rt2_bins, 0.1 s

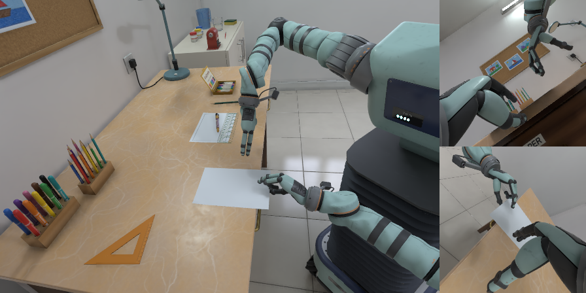R 383 -354 805, 1 -15 -99, 74 67 -9, 81, tips 13 -10 103, 18 89 104, 3 90 105. L 442 -209 760, 41 -77 -48, -36 35 -87, 15, tips 13 -20 105, 13 -59 106, 5 -37 62. Camera 767 166 1294, -37 -70 -61, -83 55 -12

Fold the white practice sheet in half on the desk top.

0 128 128 128 128 128 128 0 128 128 128 128 128 128 128 128 128 128 128 128 128 128 128 225 128 126 128 128 131 128 128 128 128
